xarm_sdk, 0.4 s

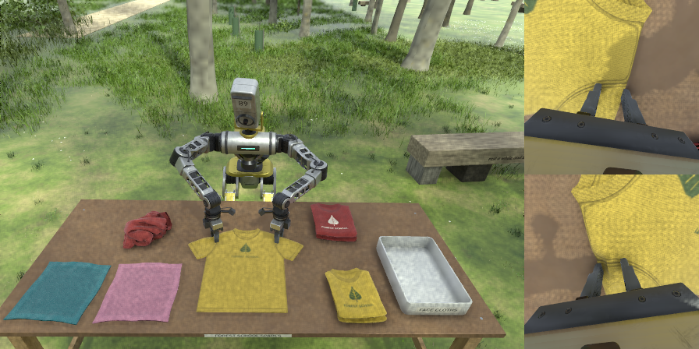R 551 -134 754, 1 0 -100, 88 47 1, 32. L 545 158 754, 1 0 -100, -90 44 -1, 37. Base. Camera 1635 64 1803, -84 1 -54, -1 100 2
right.set_servo_cartesian([551.0, -134.0, 754.0, 179.5, 0.1, 118.2])
right.set_gripper_position(249)
left.set_servo_cartesian([545.5, 157.7, 753.9, -179.5, 0.1, -115.9])
left.set_gripper_position(283)
base.move(0.0, 0.0, 0.0)

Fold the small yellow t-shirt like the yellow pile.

right.set_servo_cartesian([550.7, -134.1, 749.0, 180.0, 0.0, 118.2])
right.set_gripper_position(193)
left.set_servo_cartesian([545.6, 158.1, 748.9, -180.0, 0.1, -115.9])
left.set_gripper_position(203)
base.move(-0.1, 0.0, 0.0)
